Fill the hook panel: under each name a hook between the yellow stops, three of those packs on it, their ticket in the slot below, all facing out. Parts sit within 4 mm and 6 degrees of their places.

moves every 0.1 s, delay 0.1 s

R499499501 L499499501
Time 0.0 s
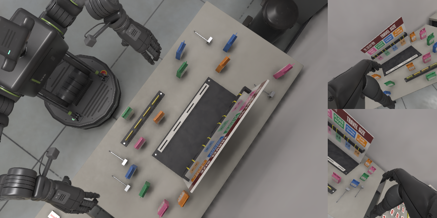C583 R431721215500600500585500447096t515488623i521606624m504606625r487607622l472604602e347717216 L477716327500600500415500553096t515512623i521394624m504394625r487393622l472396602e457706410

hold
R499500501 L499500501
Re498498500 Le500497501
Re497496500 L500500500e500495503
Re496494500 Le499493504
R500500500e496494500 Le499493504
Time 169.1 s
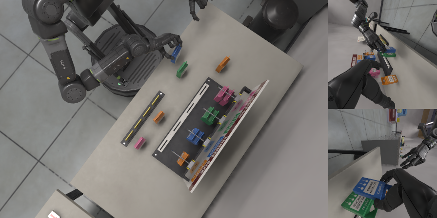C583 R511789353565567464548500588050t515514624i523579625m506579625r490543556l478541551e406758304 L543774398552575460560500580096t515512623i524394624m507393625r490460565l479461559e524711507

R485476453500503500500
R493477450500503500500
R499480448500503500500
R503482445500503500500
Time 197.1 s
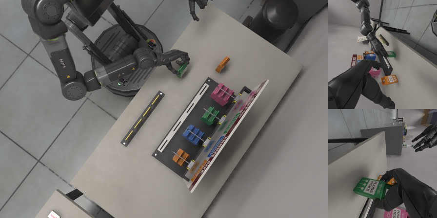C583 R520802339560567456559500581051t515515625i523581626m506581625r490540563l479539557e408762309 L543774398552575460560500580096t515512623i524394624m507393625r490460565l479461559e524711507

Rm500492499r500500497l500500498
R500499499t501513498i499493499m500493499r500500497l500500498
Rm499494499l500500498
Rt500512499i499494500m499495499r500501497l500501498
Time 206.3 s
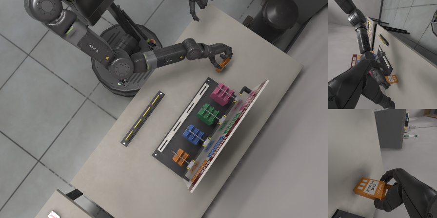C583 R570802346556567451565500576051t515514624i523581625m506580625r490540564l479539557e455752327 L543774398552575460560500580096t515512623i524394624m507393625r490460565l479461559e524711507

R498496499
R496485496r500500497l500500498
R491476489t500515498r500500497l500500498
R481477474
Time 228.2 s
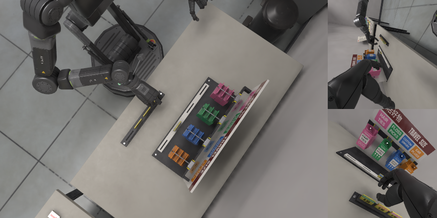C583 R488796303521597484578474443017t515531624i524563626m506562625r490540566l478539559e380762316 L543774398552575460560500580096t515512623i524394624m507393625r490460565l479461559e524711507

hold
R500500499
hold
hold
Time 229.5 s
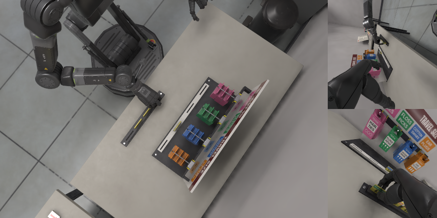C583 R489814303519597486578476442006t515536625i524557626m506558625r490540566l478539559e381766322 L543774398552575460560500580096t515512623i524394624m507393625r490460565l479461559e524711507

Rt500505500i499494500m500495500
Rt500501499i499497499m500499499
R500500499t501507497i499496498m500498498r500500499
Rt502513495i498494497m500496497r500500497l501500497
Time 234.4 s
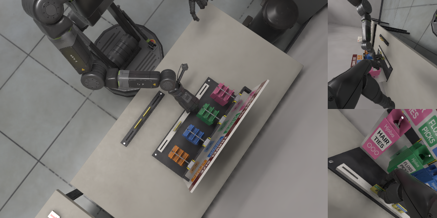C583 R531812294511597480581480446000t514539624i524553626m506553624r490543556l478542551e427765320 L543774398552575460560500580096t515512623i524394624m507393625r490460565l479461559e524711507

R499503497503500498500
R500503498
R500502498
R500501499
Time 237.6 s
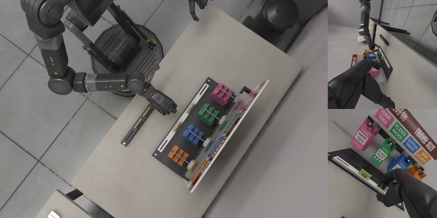C583 R503801292525595480577468445017t515531624i524563626m507563625r490540566l478539559e395765315 L543774398552575460560500580096t515512623i524394624m507393625r490460565l479461559e524711507

R445489495504501504500
R449489495503501503500
R461492496503500502500
R474495497502500502500e477479490
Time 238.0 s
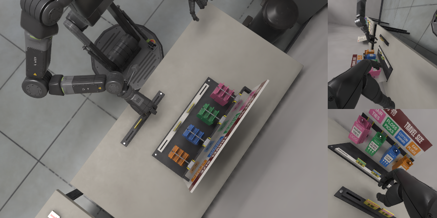C583 R481796290521596484578474443017t515531624i524563626m507563625r490540566l478539559e375756310 L543774398552575460560500580096t515512623i524394624m507393625r490460565l479461559e524711507

R488498498e490488493
Re497496497
hold
R501499499
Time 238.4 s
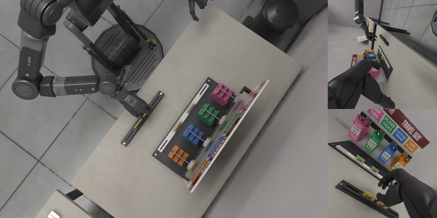C583 R476796290520597485578475443017t515531624i524563626m507563625r490540566l478539559e368751308 L543774398552575460560500580096t515512623i524394624m507393625r490460565l479461559e524711507

hold
hold
hold
R502515498
R503529497
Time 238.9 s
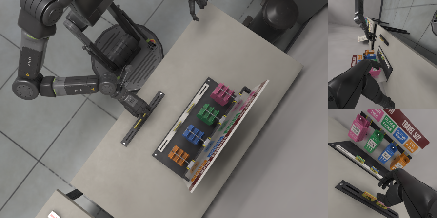C583 R476795290520597485578475443017t515531624i524563626m507563625r490540566l478539559e369751308 L543774398553575460560500580096t515512623i524394624m507393625r490460565l479461559e524711507

R504539497501500500500
R504537497t500502500i500497500m500497500
R503531498t500505500i500494500m500495500
R502520498m500495500
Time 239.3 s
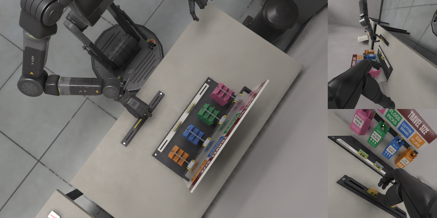C583 R478809289520597486578476443016t515532624i524563626m507562625r490540566l478539559e371756312 L543774398553575460560500580096t515512623i524394624m507393625r490460565l479461559e524711507

R501509498t500504500i500494500m500494500
Rt500504500i500494500m500494500
Rt500504500i500494500m500494500
Rt500504500i500495499
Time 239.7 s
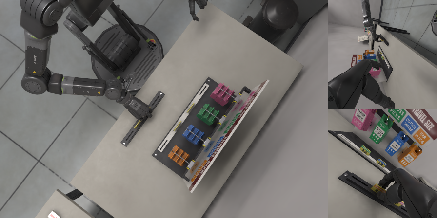C583 R478814288520597486578476443003t515537624i524555626m507555626r490540566l478539559e372758314 L543774398552575460560500580096t515512623i524394624m507393625r490460565l479461559e524711507

R500500500t500505498i499497498m499498498
Rt501510496i498496498m499496497r500501498l501501498
Rt502515494i498494497m499494496r500500497
Rl501501497
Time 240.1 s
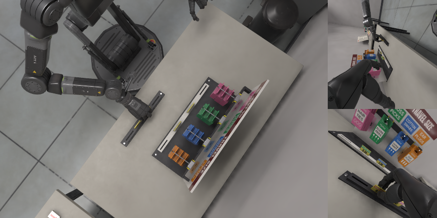C583 R478814289520597486578476443000t515538624i524553625m506553625r490540565l479539559e372758315 L543774398553575460560500580096t515512623i524394624m507393625r490460565l479461559e524711507

Ri498493497r500500497
R501500499r500500497l500500498
Rr500500497l500500498
hold
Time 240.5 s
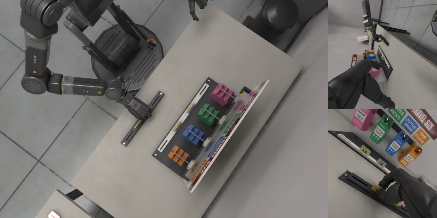C583 R478814289520597486578476443000t515539624i523553625m506553625r490540562l479540556e372758315 L543774398552575460560500580096t515512623i524394624m507393625r490460565l479461559e524711507

R501499499r500501497l500501498
hold
hold
Rt501513495i499493498r500501498l500501498
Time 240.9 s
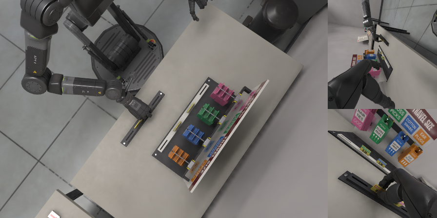C583 R479814288520597486578476443000t515539624i523553625m506553625r490541559l478541553e373758315 L543774398552575460560500580096t515512623i524394624m507393625r490460565l479461559e524711507

hold
hold
Rr499501499l500500499
hold
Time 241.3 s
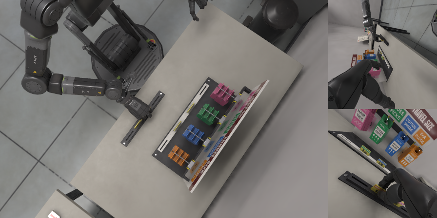C583 R479814288520597486578476443000t515539624i524553626m506553625r490542557l478542551e373758314 L543774398552575460560500580096t515512623i524394624m507393625r490460565l479461559e524711507

hold
hold
R500492500
R502484498
R510482490499500501500
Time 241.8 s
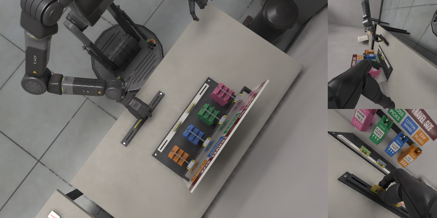C583 R479812289520597486578476443000t515539624i524553626m506553625r490542556l478542551e372758314 L543774398552575460560500580096t515512623i524394624m507393625r490460565l479461559e524711507

R520487479498500502500
R525494465497500502500
R526497453497500502500
R524499446498500502500
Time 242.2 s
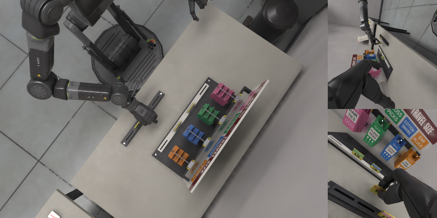C583 R486808278517597483579476443000t515539624i524553626m506553625r490542556l478542551e379757309 L543774398553575460560500580096t515512623i524394624m507393625r490460565l479461559e524711507

R523497444498500502500e532488477
R521495446497500502500e532487478
R518493451496500502500e530488482
R513501468
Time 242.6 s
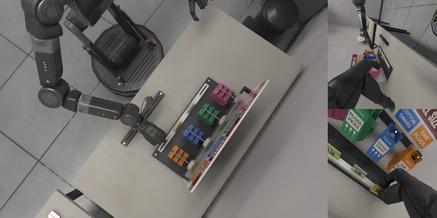C583 R496807256514597479580476444000t515539624i524553626m506553625r490542556l478542551e393753300 L543774398552575460560500580096t515512623i524394624m507393625r490460565l479461559e524711507

R508508484
R504509496
hold
hold
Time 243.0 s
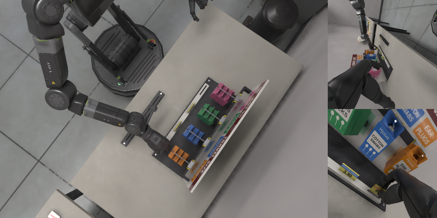C583 R499809249514597478580476445000t515539624i524553626m506553625r490542556l478542551e400752298 L543774398552575460560500580096t515512623i524394624m507393625r490460565l479461559e524711507

hold
hold
hold
R499500501
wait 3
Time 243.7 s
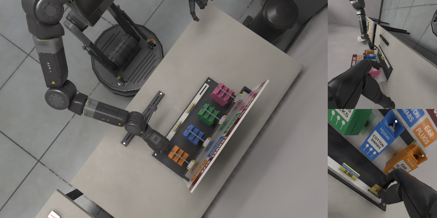C583 R499809249514597478580476445000t515539624i524553626m506553625r490542556l478542551e400752298 L543774398552575460560500580096t515512623i524394624m507393625r490460565l479461559e524711507

hold
R499500500500501500500
R498503500501502499500
R500504501501502499500
R501503500
R502501500500500499500
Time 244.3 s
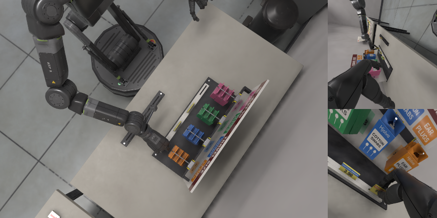C583 R498811250514597479578476443000t515539624i524553626m506553625r490542556l478542551e400753299 L543774398552575460560500580096t515512623i524394624m507393625r490460565l479461559e524711507

R502501501501500499500
R500503501504500497500
R499503499506500496500
R497503497506500496500
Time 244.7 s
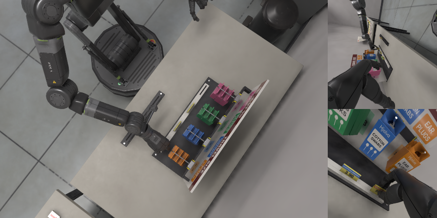C583 R499812250517597482578476442000t514539624i524553626m506553625r490542556l478542551e400753299 L543774398552575460560500580096t515512623i524394624m507393625r490460565l479461559e524711507

R499503497504500497500
R499503498502500498500
R500503499
R500502499t502513496i498493497r500501500
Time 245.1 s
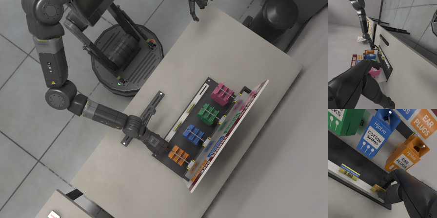C583 R499813249520597486577476441000t514538624i524552626m506553625r490542556l478542551e400752298 L543774398552575460560500580096t515512623i524394624m507393625r490460565l479461559e524711507

hold
hold
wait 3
Rm500495498
Rt501506498i499497499m500497499
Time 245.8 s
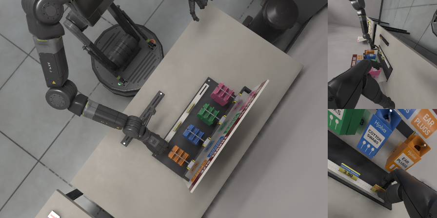C583 R499814249520597487577476441000t515538624i524552625m506553625r490543556l478542551e400752298 L543774398552575460560500580096t515512623i524394624m507393625r490460565l479461559e524711507

Rt500499500i500501500m499500500
Rm500501500
Rt500498500i500502500m500502500
Rt500498500i500502500m500502500
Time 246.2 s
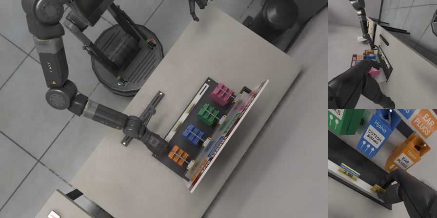C583 R499814249520597486577476441003t514537624i524554626m506554626r490543556l478542551e400752298 L543774398552575460560500580096t515512623i524394624m507393625r490460565l479461559e524711507

Rt500497500i500503500m500503500
Rt500496500i500506500m500505500r500500503l500499501
Rt501498500r500500504l501498505
Rm500503500r500499503l501499504
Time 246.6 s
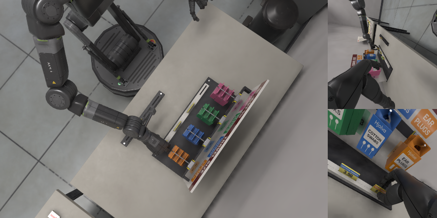C583 R499814249520597486577476441010t514533624i524558625m506559625r490543558l478541552e400752298 L543774398552575460560500580096t515512623i524394624m507393625r490460565l479461559e524711507

Rr500498506l501498504
Rl500499504
Rr500500503l500499504
R499496501498500498500r500500502
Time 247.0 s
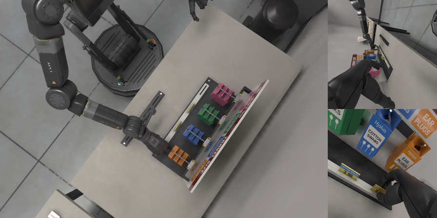C583 R499814249520597486577476441013t515533624i524561626m506560625r490541564l478539557e400752298 L543774398552575460560500580096t515512623i524394624m507393625r490460565l479461559e524711507

R498490502495500494500m500501500
R493484505493500491500t500498500i500502500m500502500
R486479510493500490500r500499501
R476479519
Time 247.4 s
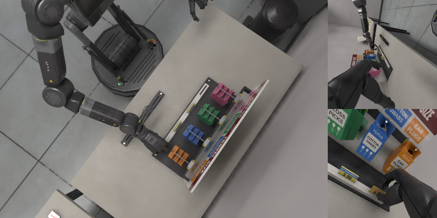C583 R498809250529594480574465443015t515532624i524562626m506562625r490541565l478539559e396755301 L543774398552575460560500580096t515512623i524394624m507393625r490460565l479461559e524711507

R466481527500499500500
R460483532503499505500
R458484534504499507500
R459486535504499507500e458475499
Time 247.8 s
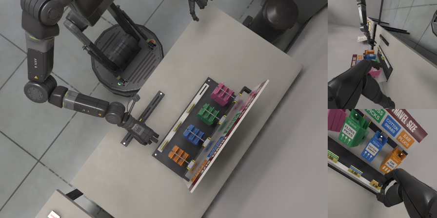C583 R484801261528594480575465444017t515531624i524563626m506562626r490540566l478539559e379754305 L543774398552575460560500580096t515512623i524394624m507393625r490460565l479461559e524711507

R460486534504499507500
R467488528504499506500
R476492520
R486496511502500502500
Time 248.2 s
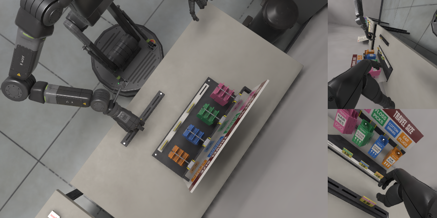C583 R469796274521597485578474443017t515531624i524563626m506562626r490540566l478539559e363744305 L543774398553575460560500580096t515512623i524394624m507393625r490460565l479461559e524711507

hold
hold
hold
hold
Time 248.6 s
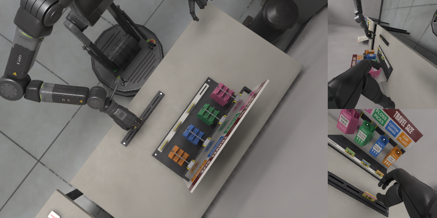C583 R466796276520597486578475443017t515531624i524563626m506562626r490540566l478539559e360741305 L543774398553575460560500580096t515512623i524394624m507393625r490460565l479461559e524711507

hold
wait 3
R502514499500500501500
R504529498
R505538497
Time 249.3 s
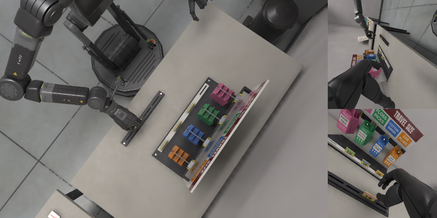C583 R466797276520597485578476443017t515531624i524563626m506562626r490540566l478539559e361742306 L543774398553575460560500580096t515512623i524394624m507393625r490460565l479461559e524711507

R504537496t500503500i500497500m500497500
R503530497t500505500i500494500m500495500
R502520499t500505500m500495500
R501509499t500504500i500494500m500494500
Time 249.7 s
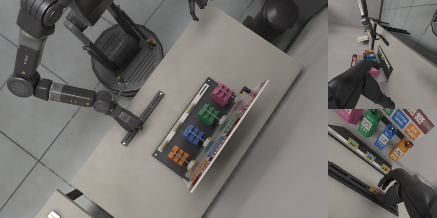C583 R468812275519597486578476443012t515533624i524560626m506560626r490540566l478539559e365751310 L543774398553575460560500580096t515512623i524394624m507393625r490460565l479461559e524711507

Rt500504500i500494500m500494500
Rt500504500i500494500m500494500
R500500500t500502500
Rt500505498i499497498m500498498
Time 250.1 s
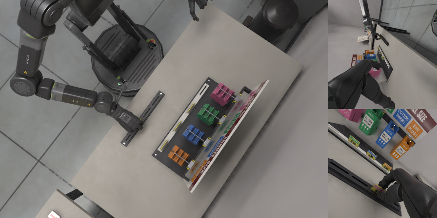C583 R468814274519597486578476443002t515537625i524554626m506554626r490540566l478539559e366752311 L543774398553575460560500580096t515512623i524394624m507393625r490460565l479461559e524711507

Rt501511496i498495497m500496497r500500497l501501498
Rt502515494i498494497m499494496l501501497
Rr500500497
Ri498493497r500500497l501501498
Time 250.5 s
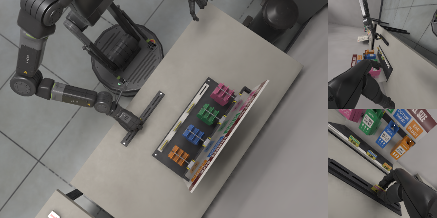C583 R468815274519597486578476443000t515538624i524553625m506553625r490540564l479539557e366752311 L543774398553575460560500580096t515512623i524394624m507393625r490460565l479461559e524711507

R501499499r500500497l501500498
Rl500500498
Rr500500497l500500498
hold
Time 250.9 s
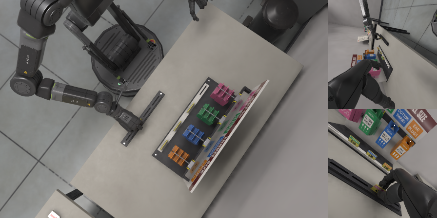C583 R468814274519597486578476443000t515538624i523553625m506553625r490540561l479540555e366752311 L543774398553575460560500580096t515512623i524394624m507393625r490460565l479461559e524711507

Rr500501497l500501498
hold
hold
R501492500t501513496i499493498r500501499l500501499
R503484501
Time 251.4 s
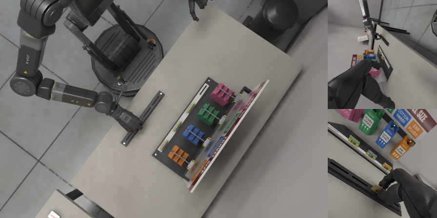C583 R468814274519597486578476443000t515538624i523553625m506553625r490541557l478541552e366752311 L543774398553575460560500580096t515512623i524394624m507393625r490460565l479461559e524711507

R511481505
R523484512r499501499l500500499
R537491520499500501500e528520502
R547495526
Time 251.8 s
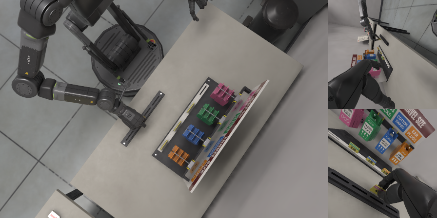C583 R474808278519597486578476443000t515538624i524552626m506553625r490542556l478542551e368752310 L543774398553575460560500580096t515512623i524394624m507393625r490460565l479461559e524711507

R551497528498500501500
R551497528498500501500
R552497528498500501500
R551497528499500501500
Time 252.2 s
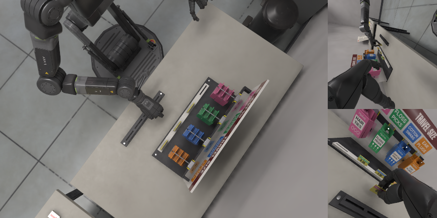C583 R495807289517597483579476443000t515538624i524552626m506553625r489542556l478542551e385764315 L543774398553575460560500580096t515512623i524394624m507393625r490460565l479461559e524711507

R550497528499500501500
R550497528498500501500e552508516
R550497528498500501500
R550497528498500501500
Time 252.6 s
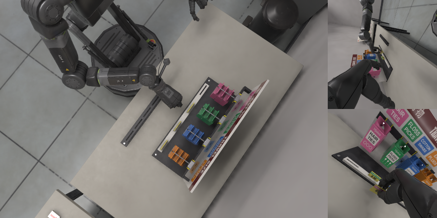C583 R516806300515597481579476444000t515538624i524552626m506553625r489542556l478542551e407770322 L543774398552575460560500580096t515512623i524394624m507393625r490460565l479461559e524711507

R550497528
R549497527498500501500
R548500526
R544504522
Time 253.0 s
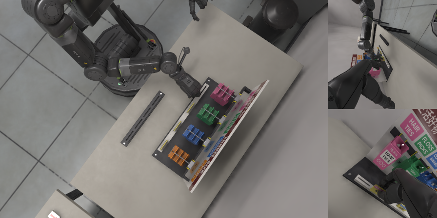C583 R536805312514597478580476444000t515538624i524552626m506553625r489542556l478542551e428769330 L543774398552575460560500580096t515512623i524394624m507393625r490460565l479461559e524711507

R530509512499500500500
R514512502
R503509497
hold
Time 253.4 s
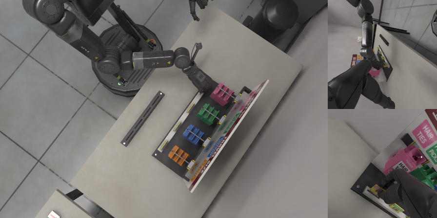C583 R547809316513596477580476444000t515538624i524552626m506553625r489542556l478542551e442765336 L544774398552575460560500580096t515512623i524394624m507393625r490460565l479461559e524711507

hold
R499499500
hold
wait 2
R498499499
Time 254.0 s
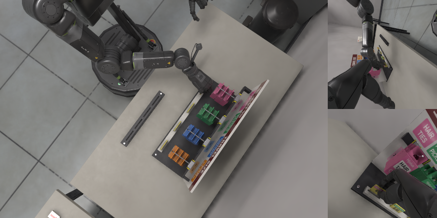C583 R548809316513596477580476445000t515538624i524552626m506553625r489542556l478542551e442765336 L543774398552575460560500580096t515512623i524394624m507393625r490460565l479461559e524711507

hold
hold
R499499500
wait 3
R499500500t502514495i498493497r500501500
R499502500501500500500
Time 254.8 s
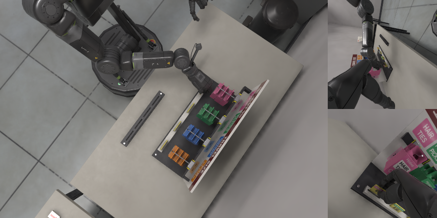C583 R547809316513596477580476445000t515538624i524552626m506553625r489542556l478542551e442765336 L543774398552575460560500580096t515512623i524394624m507393625r490460565l479461559e524711507

R499504500502500500500
R500503500
R501502500501500499500e502498497
R502501501501500498500e502497494
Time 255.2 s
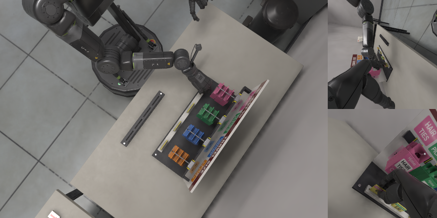C583 R547811316513597479580477444000t515538624i523552625m505553625r490543556l478542551e442765337 L543774398552575460560500580096t515512623i524394624m507393625r490460565l479461559e524711507

R500501500502500498500e499498493
R498502499505500496500e496500491
R498503497507500496500
R498503497505500496500
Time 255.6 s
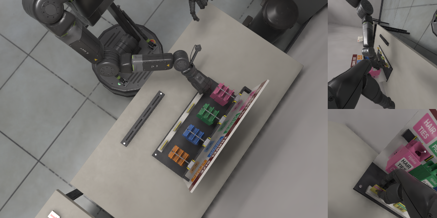C583 R548812316517597483578476443000t515538624i523552625m505553625r490543556l478542551e441765334 L543774398552575460560500580096t515512623i524394624m507393625r490460565l479461559e524711507

R499503497503500498500
R499503498
R500502498
hold
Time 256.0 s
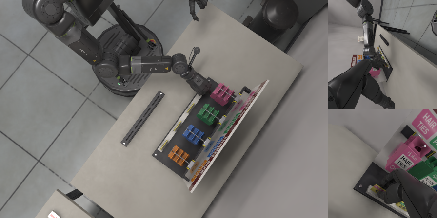C583 R548813316519597487578477442000t515538624i523552625m505553625r490543556l478542551e440765332 L543774398552575460560500580096t515512623i524394624m507393625r490460565l479461559e524711507

R500500499
hold
hold
hold
